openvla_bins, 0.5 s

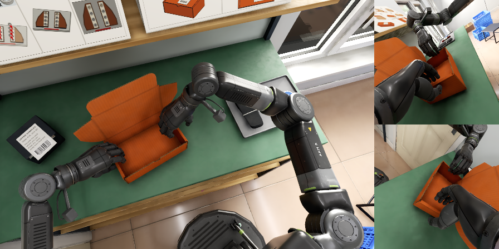R -26 14 759, 4 35 94, -84 51 -15, 51, tips 15 14 125, 21 80 126, 4 80 126, -13 81 122, -28 83 109. L -225 127 718, 26 17 95, -74 66 9, 19, tips 15 -34 122, 21 -69 125, 4 -68 125, -13 -70 122, -28 -78 109. Base. Camera 1652, 3 -39 -92

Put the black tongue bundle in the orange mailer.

175 88 117 126 129 142 226 128 121 128 128 136 128 128 136 128 128 136 127 128 135 126 121 124 96 107 102 66 194 128 143 129 128 117 128 128 117 128 128 119 128 128 118 127 128 128 128
